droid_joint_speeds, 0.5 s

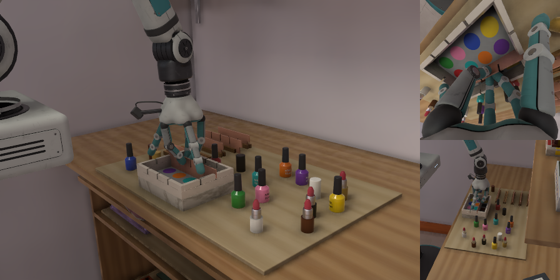R joints -9 26 127 -5 25 11, 471 60 937, 3 -3 -100, 100 5 3, 5, tips 0 -9 147, 99 -32 141, 7 9 148, -7 9 149, -99 -32 140. Torso joints 766. Base. Camera -30 -739 1270, 56 78 -30, 80 -59 -5

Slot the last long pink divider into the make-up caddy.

[-0.04, -0.05, -0.13, 0.07, 0.18, -0.02, 0.88, 0.000, -0.019, -0.001, 0.016, -0.006, -0.013, 0.009, 0.010, -0.001, -0.008, 0.011, -0.002, -0.016, -0.006, -0.013, 0.000, 0.000, 0.000, 0.000]
